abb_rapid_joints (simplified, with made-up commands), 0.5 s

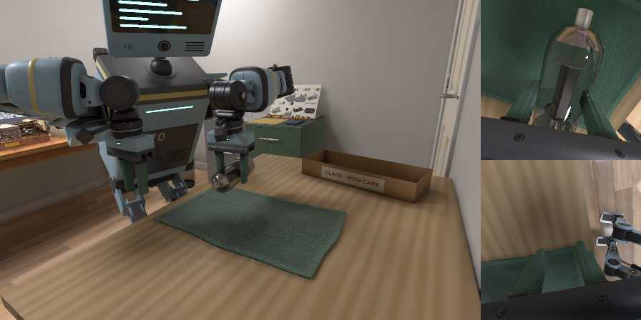R joints 151 51 -112 119 -75 82 -42, 450 -233 119, 0 -1 -100, -96 -28 0, 40. L joints 133 10 -96 86 100 -87 10, 515 -7 98, 0 1 -100, -91 -42 0, 55. Torso joints 312. Base. Camera 1052 -412 355, -74 60 -30, 64 77 -4
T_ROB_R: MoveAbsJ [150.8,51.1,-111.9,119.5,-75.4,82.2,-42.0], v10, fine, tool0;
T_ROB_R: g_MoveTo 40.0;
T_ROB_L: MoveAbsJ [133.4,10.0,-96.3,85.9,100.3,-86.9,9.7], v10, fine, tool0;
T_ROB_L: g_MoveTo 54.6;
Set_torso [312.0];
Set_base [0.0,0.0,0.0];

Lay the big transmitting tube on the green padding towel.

T_ROB_R: MoveAbsJ [150.7,51.2,-112.0,119.5,-75.5,82.1,-42.0], v10, fine, tool0;
T_ROB_L: MoveAbsJ [129.2,6.9,-98.5,84.9,97.0,-83.1,2.6], v150, fine, tool0;
T_ROB_L: g_MoveTo 44.7;
Set_torso [312.9];
